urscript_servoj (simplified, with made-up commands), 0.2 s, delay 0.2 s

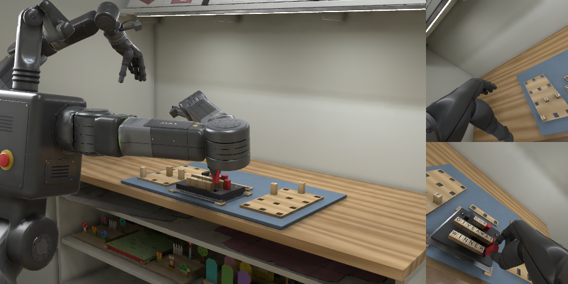R joints 97 86 -78 133 64 -79 63, 422 -355 104, 1 0 -100, 97 -25 1, 2, tips 14 34 124, 16 58 125, 7 45 63, -10 42 56, -22 42 51. L joints 129 17 -77 85 82 -100 67, 514 17 345, 0 0 -100, -100 0 0, 96, tips 15 12 123, 21 -106 124, 4 -106 125, -13 -107 122, -28 -104 102. Torso joints 185. Base. Camera -835 -1013 466, 87 46 -19, 48 -88 2
right: servoj([1.6989, 1.5073, -1.3661, 2.3271, 1.1112, -1.3838, 1.1046])
right: rq_move(249)
right: set_thumb([0.014, 0.034, 0.124])
right: set_index([0.016, 0.058, 0.125])
right: set_middle([0.007, 0.045, 0.063])
right: set_ring([-0.010, 0.042, 0.056])
right: set_little([-0.022, 0.042, 0.051])
left: servoj([2.2557, 0.2975, -1.3498, 1.4870, 1.4392, -1.7451, 1.1664])
left: rq_move(0)
left: set_thumb([0.015, 0.012, 0.123])
left: set_index([0.021, -0.106, 0.124])
left: set_middle([0.004, -0.106, 0.125])
left: set_ring([-0.013, -0.107, 0.122])
left: set_little([-0.028, -0.104, 0.102])
set_torso([0.185])
set_base([0.000, 0.000, 0.0000])

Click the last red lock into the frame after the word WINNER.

right: servoj([1.6458, 1.5099, -1.3994, 2.3449, 1.0336, -1.3314, 1.1494])
right: rq_move(255)
right: set_thumb([0.021, 0.071, 0.105])
right: set_index([0.023, 0.023, 0.105])
right: set_ring([-0.011, 0.043, 0.056])
right: set_little([-0.021, 0.041, 0.052])
set_base([0.000, 0.000, -0.0002])
